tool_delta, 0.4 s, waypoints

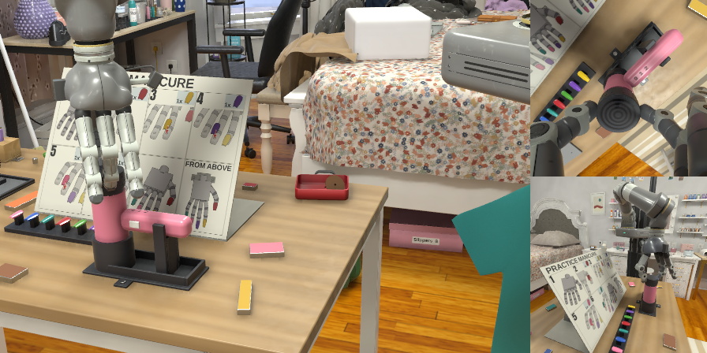R -263 383 1071, 0 100 0, 35 0 -94, 53, tips 0 -39 176, 30 102 174, 0 37 178, -30 106 172. Base. Camera 558, -1 35 94, 100 2 0

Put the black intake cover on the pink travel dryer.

R500500504500500500485t500510498i500507495m500485497r500501500 B500500500
